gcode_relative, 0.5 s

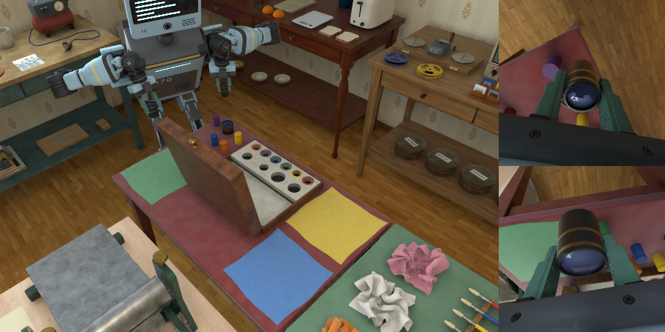R 467 -171 167, 32 15 -94, -42 91 1, 48. L 458 159 164, 0 -1 -100, 33 94 -1, 35. Base. Camera 1969 -331 1126, -69 27 -67, 40 92 -4

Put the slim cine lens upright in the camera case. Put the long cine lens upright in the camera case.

T1 G91 G1 X0.0 Y0.0 Z0.0 A0.0 B0.0 C0.0 S40.6
T2 G91 G1 X0.0 Y0.0 Z0.0 A0.0 B0.0 C0.0 S28.4
M100 (base) -3.2 84.9 -6.2
